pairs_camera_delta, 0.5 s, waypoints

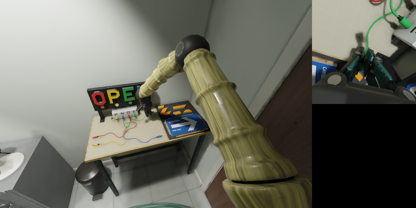R -63 78 1015, 14 62 77, -46 -65 60, 11. Camera 756, 0 -79 -62

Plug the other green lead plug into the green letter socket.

position x=-55 y=-12 z=-41 rotation rx=+6.1 ry=-16.3 rz=-33.0 grip=-11
